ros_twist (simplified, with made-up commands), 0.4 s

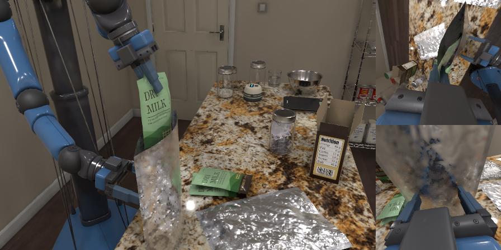R 778 28 1084, 72 66 -21, 68 -74 0, 94. L 780 78 1350, 29 32 -90, -61 -66 -44, 6. Camera 1427 -189 1601, -78 43 -45, 49 87 -3

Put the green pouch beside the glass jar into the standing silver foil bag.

right_twist: {linear: {x: 0.000, y: 0.000, z: 0.000}, angular: {x: 0.00, y: 0.00, z: 0.00}}
right_gripper: {position: 0.094}
left_twist: {linear: {x: -0.006, y: 0.017, z: -0.118}, angular: {x: -0.13, y: 0.15, z: -0.05}}
left_gripper: {position: 0.003}
